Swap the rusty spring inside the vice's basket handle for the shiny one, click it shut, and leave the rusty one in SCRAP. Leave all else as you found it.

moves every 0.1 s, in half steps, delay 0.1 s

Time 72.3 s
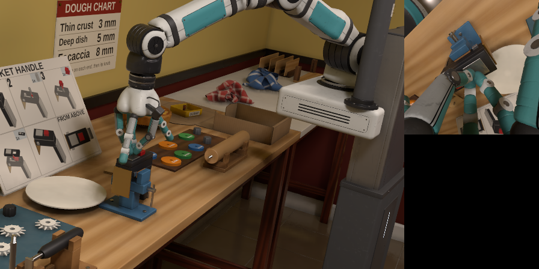C517 R476618596500600500409500542000t500495647i607465635m506505648r494504650l393465634e552520654

R502532501i496501503m495497497l506502505
R504532501t500503498i498501501m495497497r505498498l503501502
Rt500503497i501500499r505499498l501500500
Ri500500499r505500498l498499498
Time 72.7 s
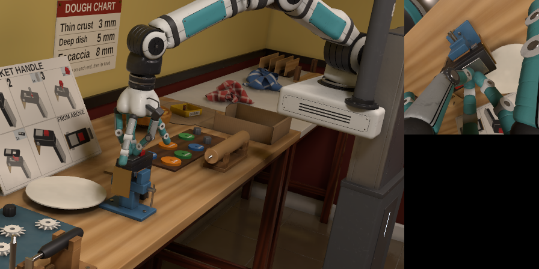C517 R476619596499600500409499542000t500493647i603467637m506505648r494502649l398467638e552521654

R506532500499500498500i498501501l501500500
Rt500503498r505501499
Ri499500501
R506528500
R506512500r505502499
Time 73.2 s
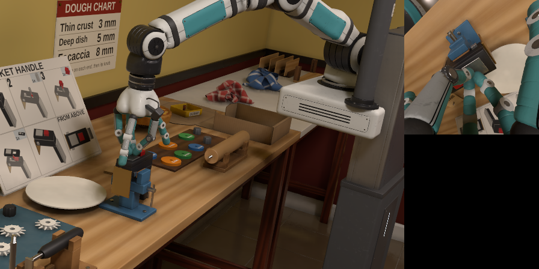C517 R476619596499600500409499542000t500493646i602467638m506505648r493502648l399467638e552521654

R506494500t500501499m496498498r503502500
R508472502498500501500t500481506i503499498m508514505r492519506l497499498
R508448507494500506500t500443509i507498494m530545507r469549507l492498495
R513440512487500515500t500422501i510497492m544564499r458562500l491497493
